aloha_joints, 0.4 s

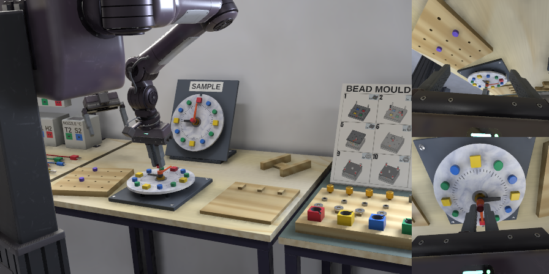R joints 87 -9 -122 96 -57 -18 -4, 341 92 93, 19 6 -98, -33 95 0, 13. L joints 79 79 -106 89 -66 31 -6, 369 379 145, -14 -53 -84, 97 -26 0, 110. Torso joints 887. Base. Camera -530 -1083 571, 65 71 -27, 73 -68 -7
[1.378, 1.372, -1.851, 1.549, -1.152, 0.544, -0.098, 1.00, 1.526, -0.163, -2.136, 1.681, -1.003, -0.307, -0.077, 0.12, 0.887, 0.000, 0.000, 0.000]

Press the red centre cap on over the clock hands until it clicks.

[1.377, 1.372, -1.852, 1.548, -1.152, 0.545, -0.098, 1.00, 1.517, -0.168, -2.144, 1.670, -0.994, -0.314, -0.079, 0.00, 0.886, 0.000, 0.000, 0.000]
